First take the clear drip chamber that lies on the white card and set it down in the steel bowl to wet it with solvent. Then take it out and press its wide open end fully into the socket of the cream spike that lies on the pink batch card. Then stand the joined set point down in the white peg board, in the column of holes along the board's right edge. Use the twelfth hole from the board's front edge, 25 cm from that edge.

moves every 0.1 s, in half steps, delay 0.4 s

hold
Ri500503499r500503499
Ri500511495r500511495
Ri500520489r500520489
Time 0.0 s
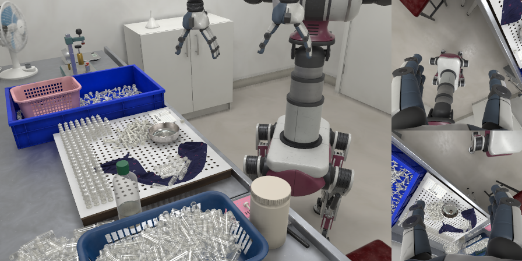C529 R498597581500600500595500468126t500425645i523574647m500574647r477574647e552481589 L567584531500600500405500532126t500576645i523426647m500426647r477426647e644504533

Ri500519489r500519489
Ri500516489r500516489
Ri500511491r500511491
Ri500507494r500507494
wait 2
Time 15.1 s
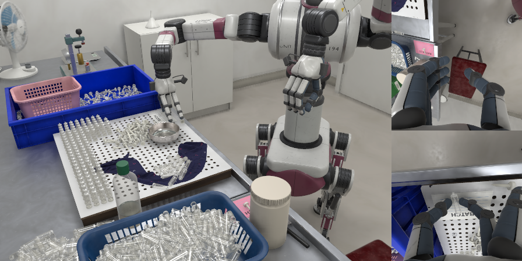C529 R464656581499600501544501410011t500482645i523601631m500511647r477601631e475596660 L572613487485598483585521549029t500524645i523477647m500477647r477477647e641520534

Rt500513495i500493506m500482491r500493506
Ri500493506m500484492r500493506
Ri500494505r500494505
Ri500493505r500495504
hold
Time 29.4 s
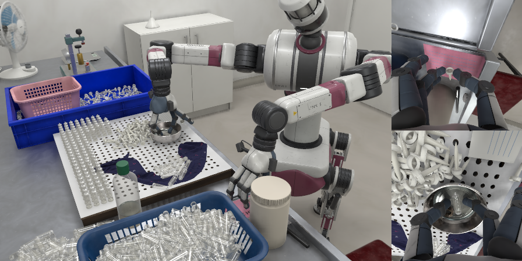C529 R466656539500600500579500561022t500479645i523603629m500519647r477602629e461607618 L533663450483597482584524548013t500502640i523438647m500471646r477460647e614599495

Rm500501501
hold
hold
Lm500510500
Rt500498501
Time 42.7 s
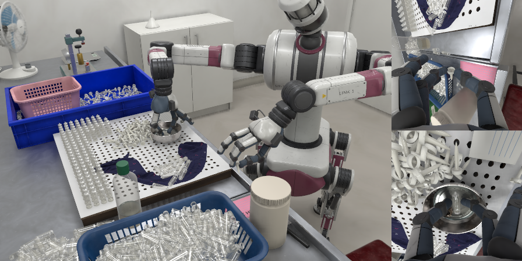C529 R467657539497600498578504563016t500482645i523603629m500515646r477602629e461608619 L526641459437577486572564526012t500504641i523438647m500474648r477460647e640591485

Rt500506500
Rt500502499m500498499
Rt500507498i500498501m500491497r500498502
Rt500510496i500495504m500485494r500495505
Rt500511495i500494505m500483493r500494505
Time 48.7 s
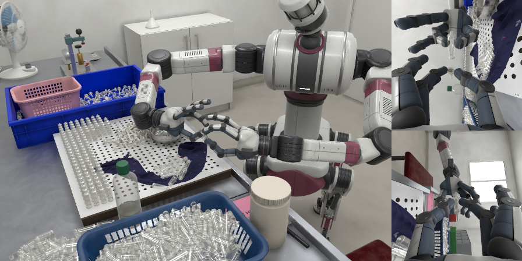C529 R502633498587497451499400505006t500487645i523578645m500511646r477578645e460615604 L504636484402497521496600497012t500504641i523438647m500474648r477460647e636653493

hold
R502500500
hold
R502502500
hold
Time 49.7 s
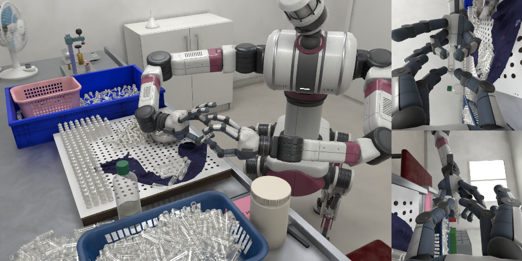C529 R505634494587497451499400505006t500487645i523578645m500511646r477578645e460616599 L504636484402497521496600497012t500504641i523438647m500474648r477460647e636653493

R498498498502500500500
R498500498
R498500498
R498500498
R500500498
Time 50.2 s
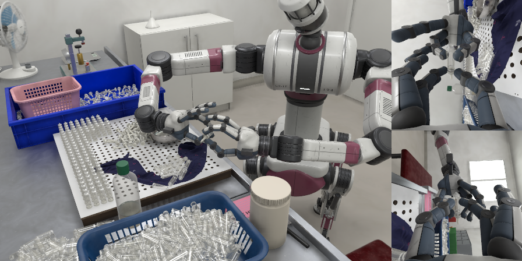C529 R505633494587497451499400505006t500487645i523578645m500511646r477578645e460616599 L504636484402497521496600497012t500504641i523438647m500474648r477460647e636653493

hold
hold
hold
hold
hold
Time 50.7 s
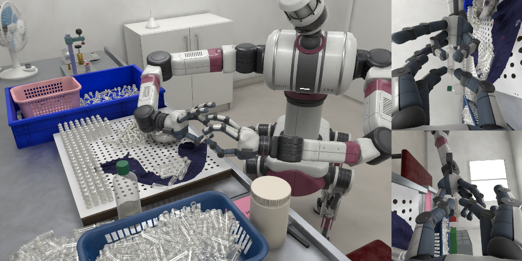C529 R504633493587497451499400504006t500487645i523578645m500511646r477578645e460616599 L504636484402497521496600497012t500504641i523438647m500474648r477460647e636653493

R498500500
R498500498
hold
R500500498
R498500498
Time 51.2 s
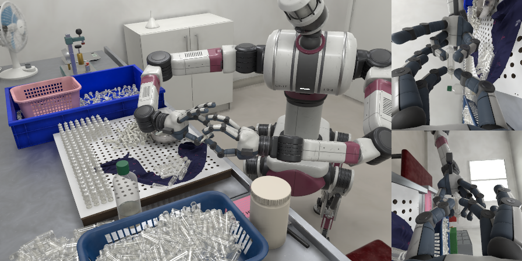C529 R504633493587497451499400504006t500487645i523578645m500511646r477578645e460616599 L504636484402497521496600497012t500504641i523438647m500474648r477460647e636653493

hold
R500500498
R500500498
hold
hold
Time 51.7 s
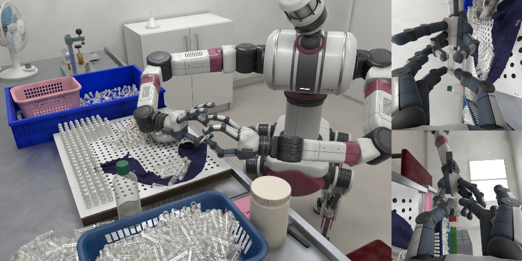C529 R504633493587497451499400504006t500487645i523578645m500511646r477578645e460616598 L504636484402497521496600497012t500504641i523438647m500474648r477460647e636653493

hold
hold
R500500498
hold
R498500498
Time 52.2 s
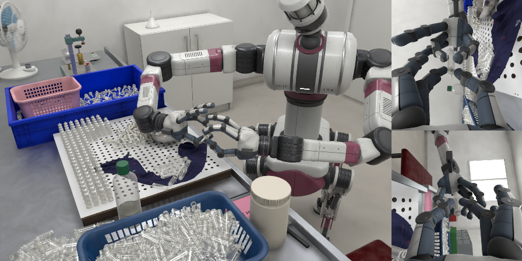C529 R504633492587497451499400504006t500487645i523578645m500511646r477578645e460616598 L504636484402497521496600497012t500504641i523438647m500474648r477460647e636653493

R498500498
R498500496
hold
hold
R498500498
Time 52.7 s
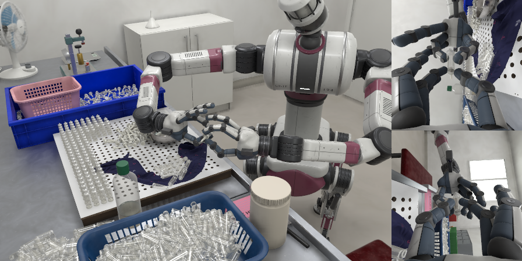C529 R503633492587497451499400504006t500487645i523578645m500511646r477578645e461616598 L504636484402497521496600497012t500504641i523438647m500474648r477460647e636653493

hold
R500500498
hold
hold
R500500500
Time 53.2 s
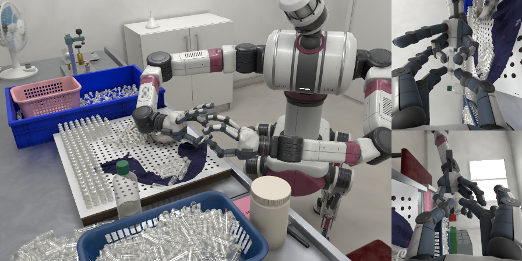C529 R503633492587497451499400504006t500487645i523578645m500511646r477578645e461616597 L504636484402497521496600497012t500504641i523438647m500474648r477460647e636652493

R500500502
hold
R500500502
hold
hold
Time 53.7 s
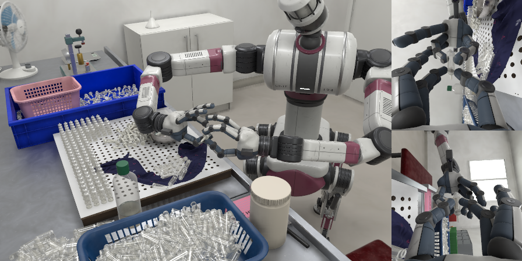C529 R503633492587497451499400504006t500487645i523578645m500511646r477578645e461616597 L504636484402497521496600497012t500504641i523438647m500474648r477460647e636652493

hold
hold
hold
R502500500
hold
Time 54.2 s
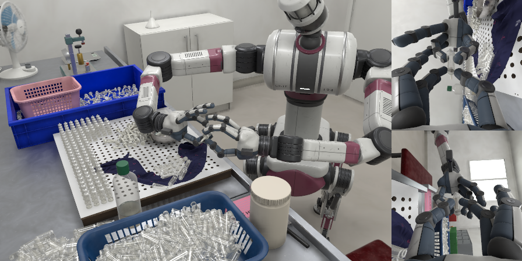C529 R503633492587497451499400504006t500487645i523578645m500511646r477578645e461616598 L504636484402497521496600497012t500504641i523438647m500474648r477460647e636653493

hold
R500500502
hold
hold
hold
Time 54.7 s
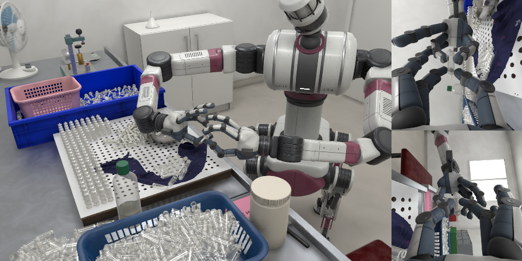C529 R504633492587497451499400504006t500487645i523578645m500511646r477578645e461616598 L504636484402497521496600497012t500504641i523438647m500474648r477460647e636653493

hold
hold
hold
hold
hold
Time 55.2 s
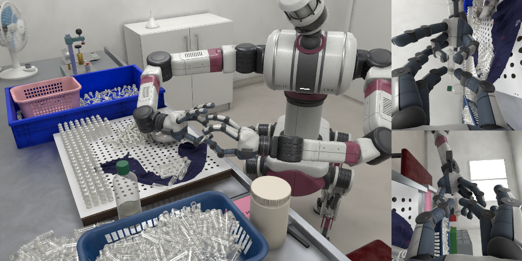C529 R504633492587497450499400504006t500487645i523578645m500511646r477578645e461616598 L504636484402497521496600497012t500504641i523438647m500474648r477460647e636653493

hold
hold
hold
R500500498
hold
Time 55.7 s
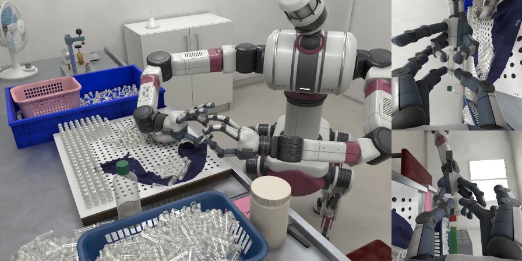C529 R504633492587497451499400504006t500487645i523578645m500511646r477578645e461616598 L504636484402497521496600497012t500504641i523438647m500474648r477460647e636653493

R498500498
hold
hold
hold
R500500498
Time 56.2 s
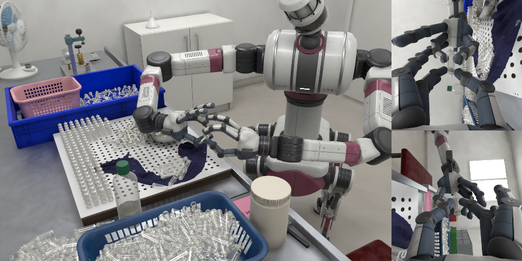C529 R504633492587497451499400504006t500487645i523578645m500511646r477578645e461616598 L504636484402497521496600497012t500504641i523438647m500474648r477460647e636653493

hold
R498500496
hold
R498500496
hold
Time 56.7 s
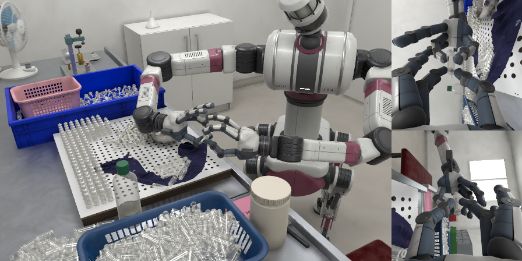C529 R503633492587497451499400504006t500487645i523578645m500511646r477578645e461616597 L504636484402497521496600497012t500504641i523438647m500474648r477460647e636653493

hold
hold
hold
hold
hold
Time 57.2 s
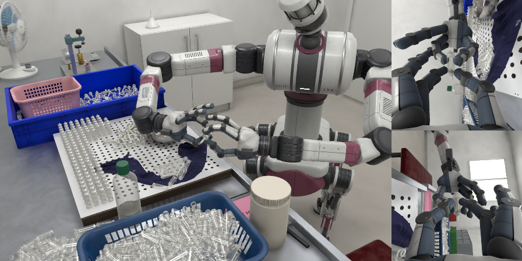C529 R503633491587497451499400504006t500487645i523578645m500511646r477578645e461616597 L504636484402497521496600497012t500504641i523438647m500475648r477460647e636652493

R500498498504500498500 L500500500504500498500
R500498500507500495500 L500500500507500495500
R500496500515500490500 L500498502511500493500
R500494500521500488500 L502500504517500490500e505486491
R500492500524500485500 L502498502521500488500
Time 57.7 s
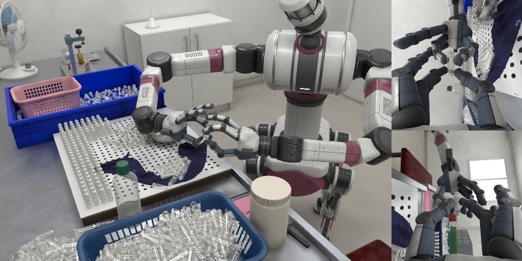C529 R503633491587497451499400504006t500487645i523578645m500511646r477578645e461616597 L504636484402497521496600497011t500504641i523438647m500475648r477460647e636653493

R500492500528500485500 L502498502525500487500
R500492498530500482500 L500498502526500485500
R500492498530500482500 L502498502526500485500
R498492498530500482500 L502498502524500485500
R498494498526500485500 L500498502522500485500
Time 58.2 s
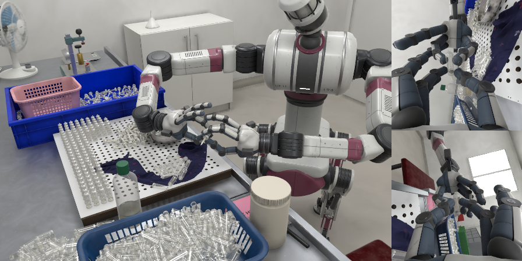C529 R503632491587496450488402487006t500487645i523578645m500511646r477578645e461615597 L505636484402502521504599511011t500504641i523438647m500475648r477460647e638649491

R500494498521500490500 L500498502519500490500
R500496498513500492500 L500498500513500492500
hold
R500500500502500498500 L500500500
hold
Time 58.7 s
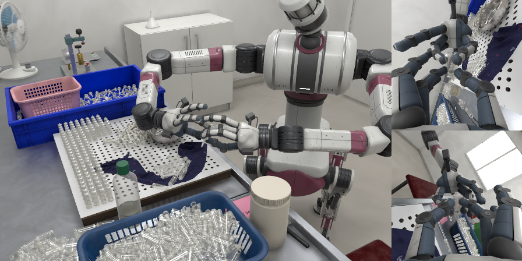C529 R503630491586497449475411463006t500487645i523578645m500511646r477578645e461613597 L505636485403509522516593533011t500504641i523438647m500475648r477460647e639640487

R500500500 L500500500500500500500
L500500500
hold
hold
hold
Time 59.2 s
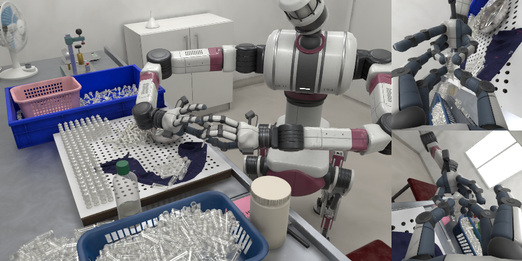C529 R503630491586497449472413458006t500487645i523578645m500511646r477578645e461613597 L505635485403511523519591537011t500504641i523438647m500475648r477460647e639638486

hold
L500498500
hold
hold
hold
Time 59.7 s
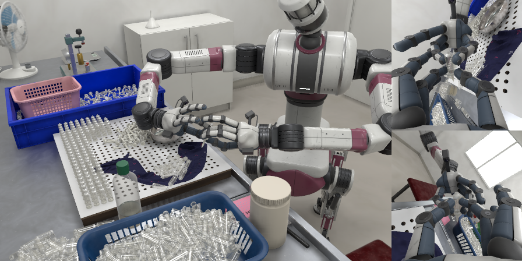C529 R503630491586497449472413459006t500487645i523578645m500511646r477578645e461613597 L505635485403511523519591537011t500504641i523438647m500475648r477460647e639638486

R500500500506498497500 L502500502504500498500
R500498498511498495500 L502498502509500495500
R500496498517500490500 L500498500517500490500
R498494496523502487500 L500498502521500488500
R496492496528500485500 L500496502526500485500
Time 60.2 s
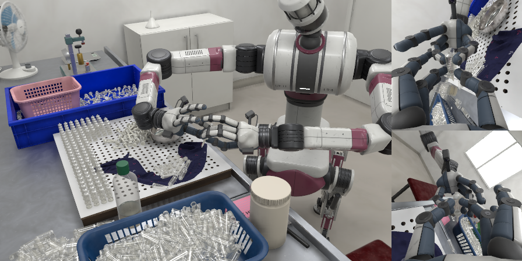C529 R503630491586497449472413458006t500487645i523578645m500511646r477578645e461613597 L505635485403511523519591537011t500504641i523438647m500475648r477460647e639638486

R498492496530500482500 L502496500528500485500
R497494494532500480500 L500498502530500482500
R497494494534500480500 L500496502530500482500
R497494494534500480500 L500496502530500481500e492478497
R495494494534500482500 L502496500532500480500
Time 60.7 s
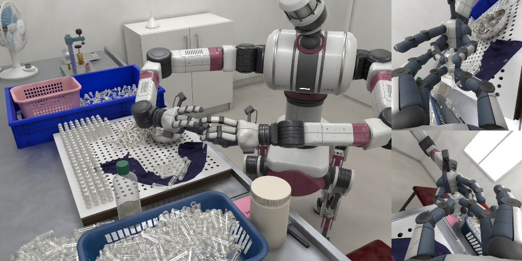C529 R502628490586498449464427442006t500487645i523578645m500511646r477578645e461612597 L505635485405516525527580553011t500504641i523438647m500475648r477460647e639632485

R495496493534500482500 L500496500534500480500
R497496492532500480500 L500494500534500482500
R497496492532500480500 L500494500532500482500
R495498493532500482500 L500496500532500482500
R495498493530500482500 L500496500530500482500
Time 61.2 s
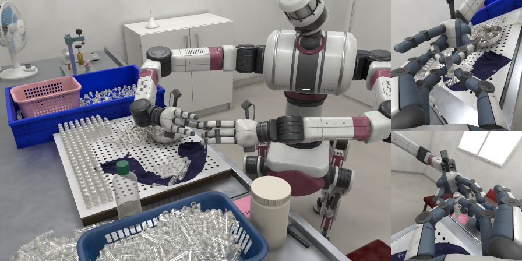C529 R501627488585499448453455424006t500487645i523578645m500511646r477578645e461610596 L506634485408524531539557573011t500504641i523438647m500475648r477460647e637626484

R495498494528500485500 L500496500526500483500
R497500494523500487500 L500498500521500488500
R498498496515500492500 L500498500515500490500
R500500498507500495500 L500500498509500495500
hold
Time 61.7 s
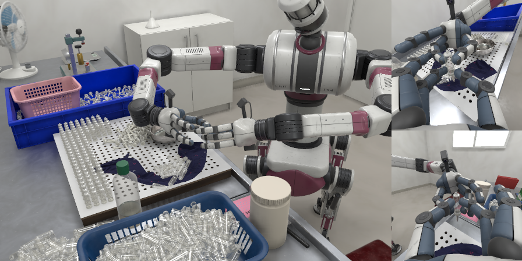C529 R500626486585499448448486416006t500487645i523578645m500511646r477578645e461608594 L506633486412528538545527585011t500504641i523438647m500475648r477460647e634621484

hold
hold
hold
R502502500 L502502500
R504506502 L504506502
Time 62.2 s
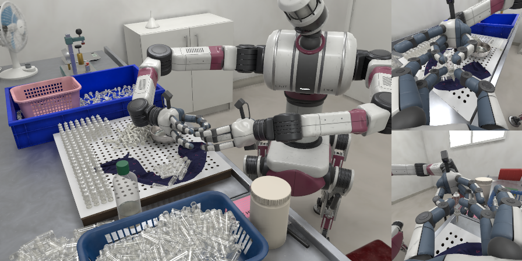C529 R500626486585500448448497415006t500487645i523578645m500511646r477578645e461607592 L506633486414529541547516587011t500504641i523438647m500475648r477460647e632619485

R510512503502500502500 L508512503500500502500
R512518503 L512518503
R518522502502500504500 L518522502502500504500
R521524504502500504500 L521526504
R523526505502500504500 L523528505502500504500
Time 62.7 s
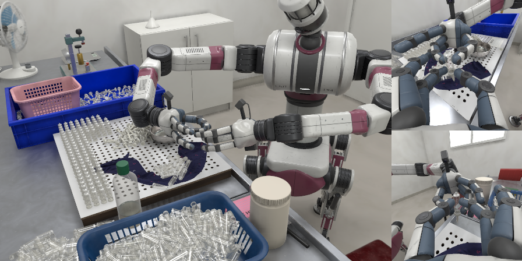C529 R501627486585500448448497415006t500487645i523578645m500511646r477578645e461607592 L506633486414529541547516587011t500504641i523438647m500475648r477460647e633619485

R525528505503500506500 L523530507502502504500
R525530505 L525532505503502506500
R525530503502500504500 L523530503503500506500
R525530503502500504500 L523530505502500504500
R523528505503500506500 L523528505502500504500
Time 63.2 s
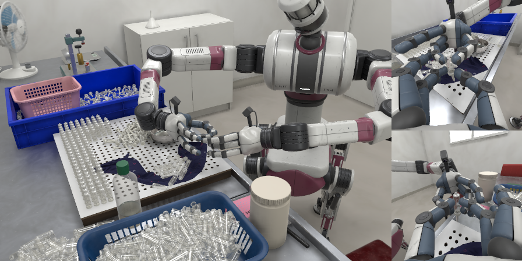C529 R506633487585504448448498415006t500487645i523578645m500511646r477578645e461608593 L511640487413526541546516587011t500504641i523438647m500475648r477460647e638625483

R521524504 L521526504502500504500
R516520502502500504500 L515522504e515530506
R510518501 L508518501502500502500e507524507
R504514502 L504514500e502516504
R500510500500500502500 L502510500
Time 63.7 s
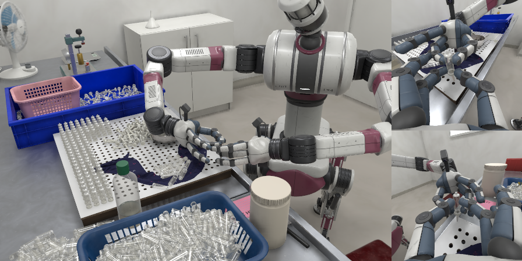C529 R512641488585508448448497415006t500487645i523578645m500511646r477578645e461609593 L517647488412521542545516588011t500504641i523438647m500475648r477460647e645633483

L500506500
R500500500
hold
hold
hold
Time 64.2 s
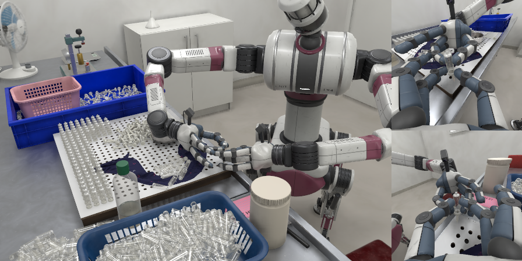C529 R514645488585510448448497415006t500487645i523578645m500511646r477578645e461610593 L519651488411519542545516588011t500504641i523438647m500475648r477460647e647638484

L500500500
L500500500500500502500
hold
hold
hold
R500502500 L500502500
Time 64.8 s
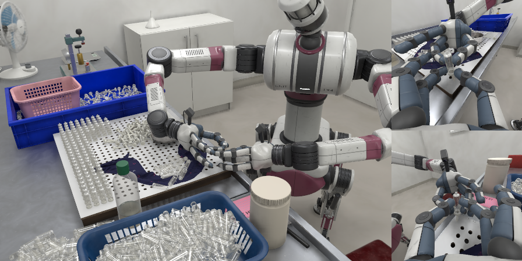C529 R514645488585510448448497415006t500487645i523578645m500511646r477578645e461610593 L519651489411519542545516588011t500504641i523438647m500475648r477460647e647638484

hold
R500502500 L500504500
hold
R500500502 L500504502
R502500502
L502504502
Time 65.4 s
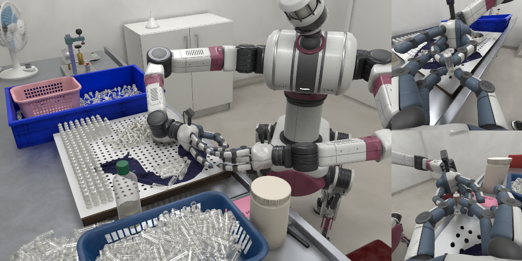C529 R514645488585510448448497415006t500487645i523578645m500511646r477578645e461610593 L519652489411519542545516588011t500504641i523438647m500475648r477460647e647639485

hold
R500502502
hold
hold
hold
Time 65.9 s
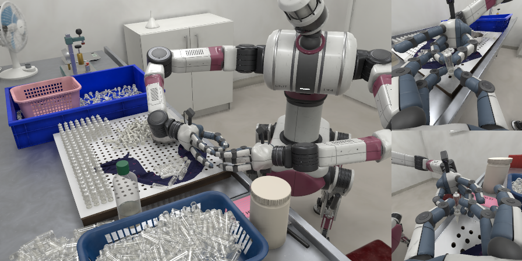C529 R514645488585510448448497415006t500487645i523578645m500511646r477578645e461610593 L519652489411519542545516588011t500504641i523438647m500475648r477460647e647639485

hold
L498502502
L498502504
R500502500
hold
R500504500
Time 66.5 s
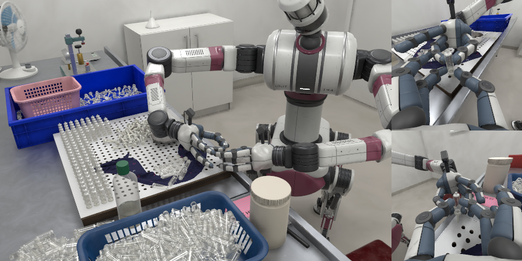C529 R514645489585510448448497415006t500487645i523578645m500511646r477578645e461610593 L519652489411519542545516588011t500504641i523438647m500475648r477460647e648639485

hold
R498506500
hold
hold
R500506498
hold
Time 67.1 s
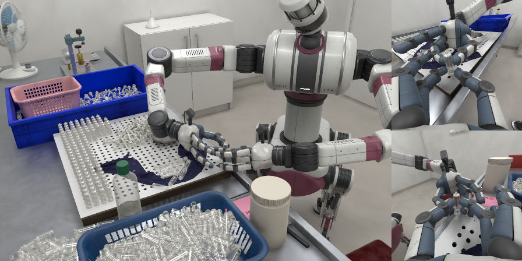C529 R514645489585510448448497415006t500487645i523578645m500511646r477578645e461610593 L519652489411519542545516588011t500504641i523438647m500474648r477460647e648639485

hold
hold
R498504500
R498502500 L498500500
R498500500
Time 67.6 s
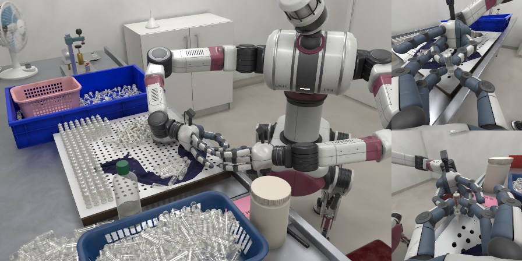C529 R514645489585510448448497415006t500487645i523578645m500511646r477578645e461610593 L519652489411519542545516588011t500504641i523438647m500474648r477460647e648639485

R500498498 L500498500
hold
R500498500 L500498500
R500496500
hold
hold
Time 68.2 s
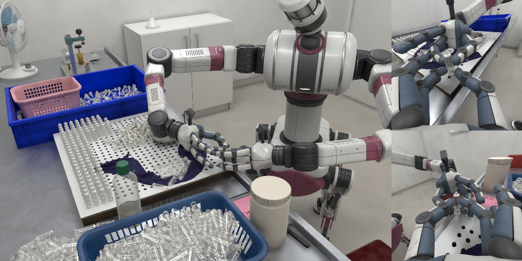C529 R514645489585510448448497415006t500487645i523578645m500511646r477578645e461610593 L519652489411519542545516588011t500504641i523438647m500474648r477460647e648639485

R500500500
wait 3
R500502500 L500502500
hold
R500504500 L500504502
hold
R502502502 L500504502
R502502504 L500504504
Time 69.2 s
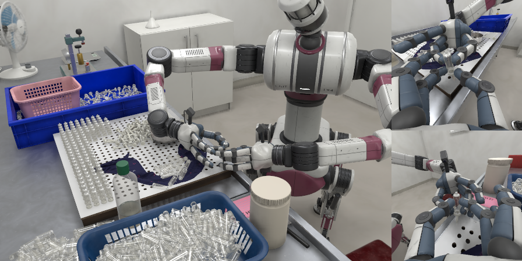C529 R514645489585510448448497415006t500487645i523578645m500511646r477578645e461610593 L519652489411519542545516588011t500504641i523438647m500475648r477460647e648639485

L502504504
R500502504 L502502504
hold
hold
hold
